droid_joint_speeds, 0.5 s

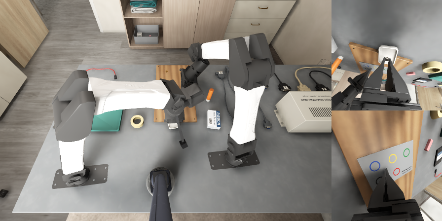R joints 12 27 98 49 61 13, 389 -139 26, -1 50 -87, 0 87 50, 0. L joints 70 25 92 51 114 68, 231 -80 45, 45 -5 -89, 1 100 -5, 11. Camera -90 -8 632, 54 -6 -84, -11 -99 0

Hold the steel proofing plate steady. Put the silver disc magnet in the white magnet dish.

[0.00, 0.00, 0.00, 0.00, 0.00, 0.00, 1.00, -0.03, 0.05, 0.08, -0.11, 0.00, -0.03, 1.00]
